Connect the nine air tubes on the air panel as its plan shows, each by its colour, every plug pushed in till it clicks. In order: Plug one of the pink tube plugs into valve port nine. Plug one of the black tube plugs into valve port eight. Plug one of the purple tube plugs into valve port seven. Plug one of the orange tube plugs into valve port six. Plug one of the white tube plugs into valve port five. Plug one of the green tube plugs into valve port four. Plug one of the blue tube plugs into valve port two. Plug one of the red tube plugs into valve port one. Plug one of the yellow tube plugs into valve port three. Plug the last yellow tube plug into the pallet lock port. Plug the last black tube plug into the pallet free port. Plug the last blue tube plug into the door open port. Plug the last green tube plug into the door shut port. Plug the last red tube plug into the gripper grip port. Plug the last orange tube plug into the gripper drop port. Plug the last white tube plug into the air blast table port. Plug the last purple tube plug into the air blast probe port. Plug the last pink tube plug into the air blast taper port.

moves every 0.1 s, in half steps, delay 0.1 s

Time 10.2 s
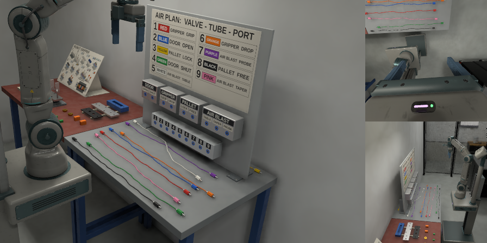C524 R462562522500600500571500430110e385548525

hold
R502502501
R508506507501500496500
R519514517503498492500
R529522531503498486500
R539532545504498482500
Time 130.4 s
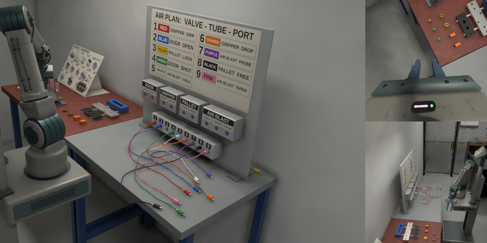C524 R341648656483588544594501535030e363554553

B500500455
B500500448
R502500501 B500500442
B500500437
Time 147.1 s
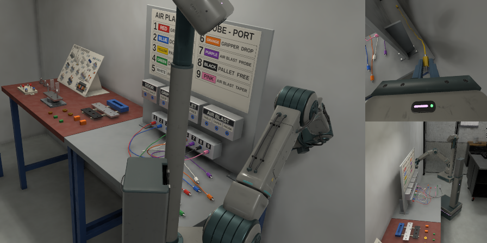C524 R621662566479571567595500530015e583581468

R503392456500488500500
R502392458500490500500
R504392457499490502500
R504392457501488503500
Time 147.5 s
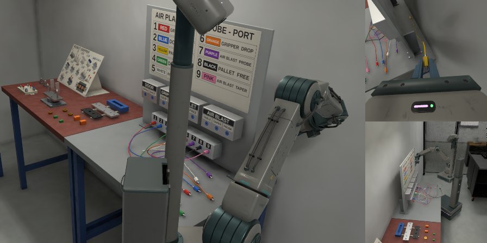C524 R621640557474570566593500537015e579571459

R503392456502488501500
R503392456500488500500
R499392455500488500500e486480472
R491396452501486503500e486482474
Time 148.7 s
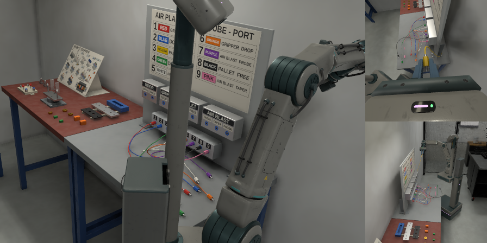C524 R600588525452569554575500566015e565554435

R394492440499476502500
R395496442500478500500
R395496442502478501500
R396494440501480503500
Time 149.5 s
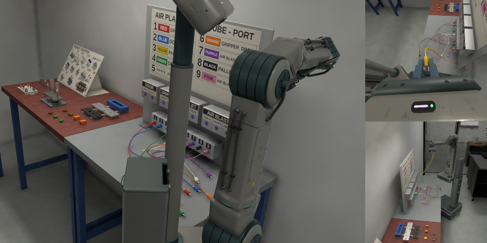C524 R558585502438567541555500584015e540548411

R435498462500496500500
R454498475e480506461
R470498483
R484498490
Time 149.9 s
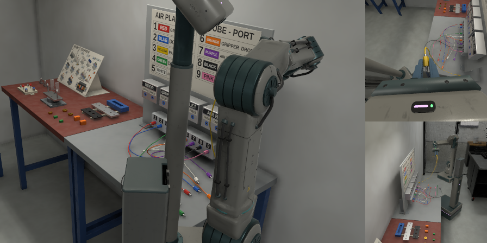C524 R546585495437567539553500585015e532548400

hold
hold
hold
hold
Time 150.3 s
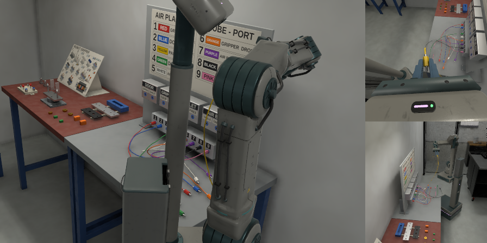C524 R544584495437567539553500585015e531549398

hold
hold
hold
hold
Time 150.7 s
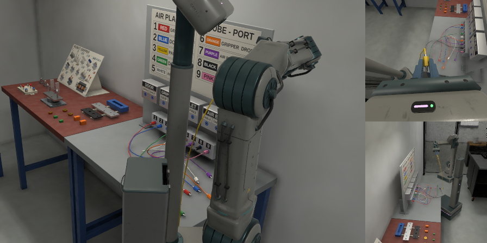C524 R545584494437567539553500585015e531549398

hold
hold
hold
hold
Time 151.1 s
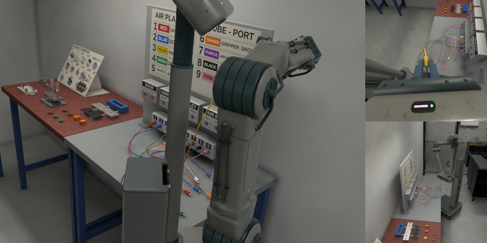C524 R545584494437567539553500585015e531549398

hold
hold
hold
hold
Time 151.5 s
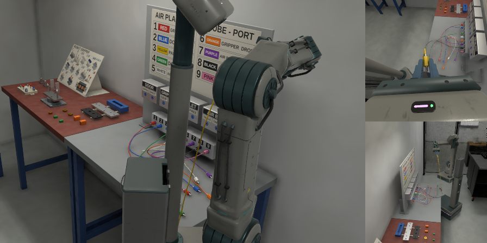C524 R545584494437567539553500585015e531549398

hold
hold
hold
hold
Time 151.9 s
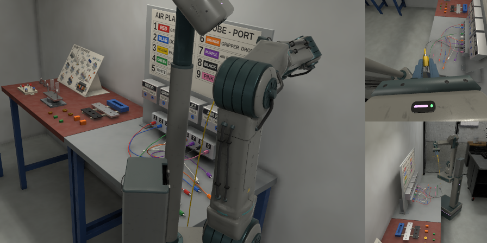C524 R545584494437567539553500585015e531549398

hold
hold
hold
hold
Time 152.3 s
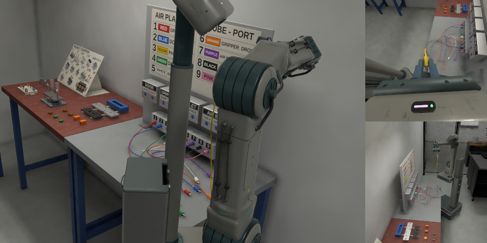C524 R545584494437567539553500585015e531549398

hold
hold
hold
hold
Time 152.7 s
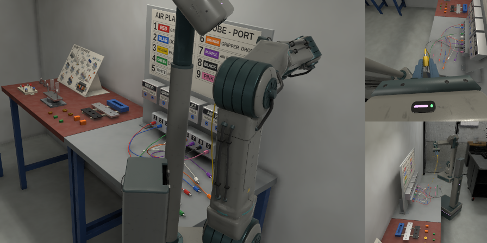C524 R545584494437567539553500585015e531549398

hold
hold
hold
R500480500
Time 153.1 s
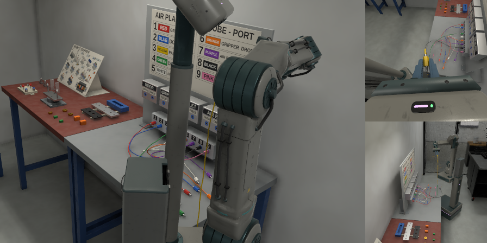C524 R545584494437567539553500585015e531549398

R500460500
R500434500
R500416500
R500406500
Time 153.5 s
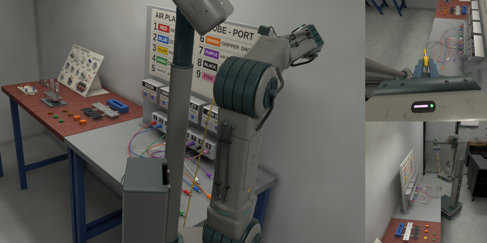C524 R545575494437567539553500585015e532549399

R499404502
R499404502
R501406504
R507414517501506503500
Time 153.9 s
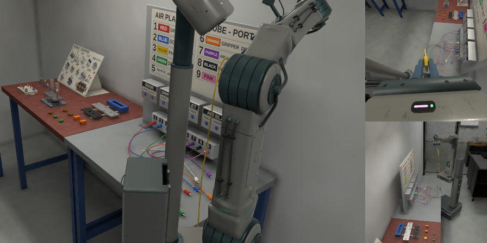C524 R544556495437567539553500585015e534548402

R513422534501512503500
R521438550501518503500
R526454560503522503500
R527476562503524503500
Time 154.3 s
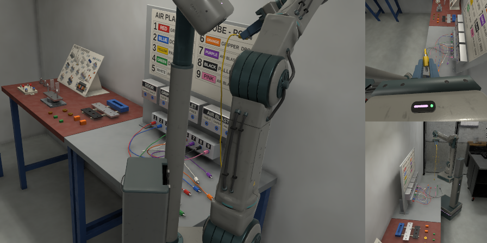C524 R548541502441567545561500580015e540548411

R528490560504524501500
R528500560504524501500
R528500560504524501500
R528500560503524503500
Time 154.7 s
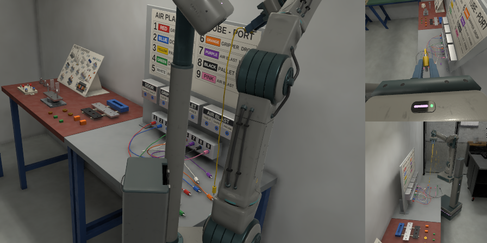C524 R553539514448565555573500568015e544548417

R528498560504524501500
R528500560502524501500
R526498560502524501500
R528500560503524503500
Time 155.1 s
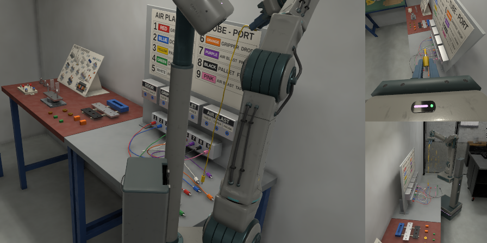C524 R559539526457564564583500556015e547549422

R526500558504524501500
R525500551502522501500
R522498541502518501500
R512498525
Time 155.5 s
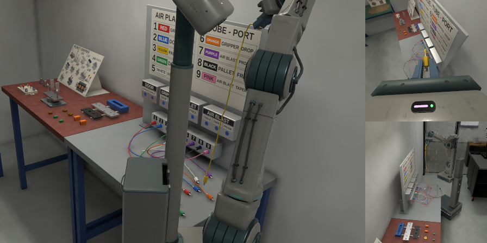C524 R564539537467563571591500542015e550550428

R506498508502504501500
hold
hold
hold
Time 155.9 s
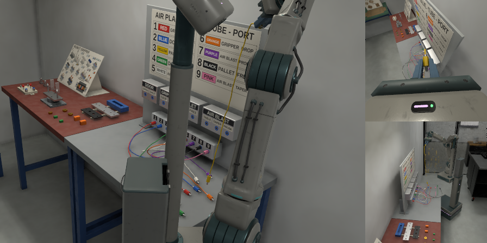C524 R565539539469562572592500539015e551551430

hold
hold
hold
R500500500
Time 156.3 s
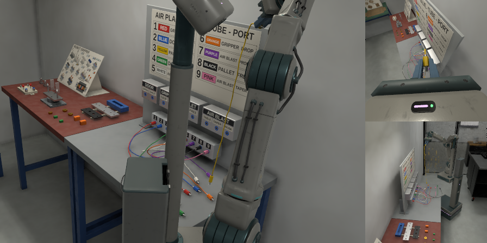C524 R565539539469562572592500539015e551551430

hold
hold
hold
hold
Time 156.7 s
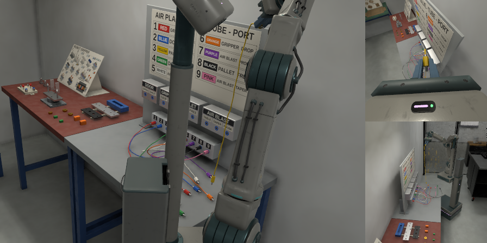C524 R565539540469562572592500539015e551551430

hold
hold
hold
hold
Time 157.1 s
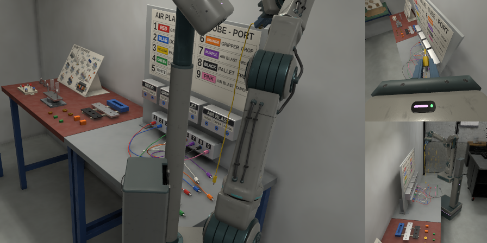C524 R565539540469562572592500539015e551551430

hold
hold
hold
hold
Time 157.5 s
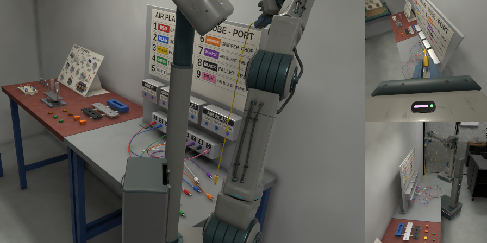C524 R565539540469562572592500539015e551551430

hold
hold
hold
hold
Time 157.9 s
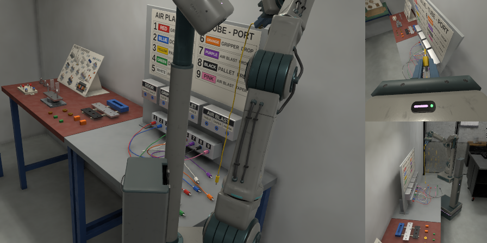C524 R565539540469562572592500539015e551551430

hold
hold
hold
hold
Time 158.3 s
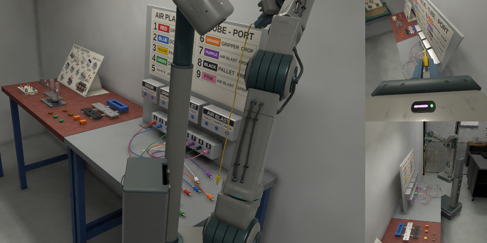C524 R565539540469562572592500539015e551551430

hold
hold
hold
hold
